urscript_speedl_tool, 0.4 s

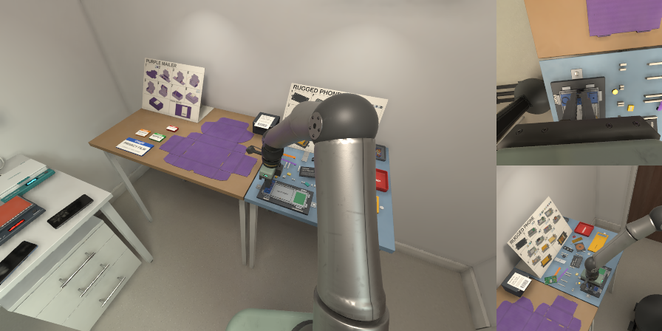R 82 650 552, -1 100 2, 41 -1 91, 8. Base. Camera 691, 0 70 71, 100 0 0

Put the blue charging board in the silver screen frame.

speedl(in_tool([0.000, -0.001, 0.010, 0.00, 0.00, 0.04]), a=5)
rq_move(243)
set_base([0.000, 0.000, 0.000])
